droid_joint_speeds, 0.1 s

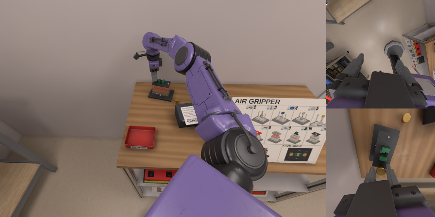R joints 109 41 21 38 -9 -86 135, 588 -566 132, 0 0 -100, -75 66 0, 33. L joints 170 -8 -42 81 53 -118 1, 403 427 509, 0 0 -100, 0 -100 0, 94. Torso joints 807. Base. Head -50 49. Camera 100 -60 669, 41 -50 -76, -77 -64 0

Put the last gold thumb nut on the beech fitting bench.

[-0.08, 0.09, 0.36, -0.02, -0.30, -0.06, -1.98, 0.83, 0.00, 0.00, 0.00, 0.00, 0.00, 0.00, 0.00, 0.00, 0.000, 0.000, 0.000, 0.00, 0.00, 0.00]
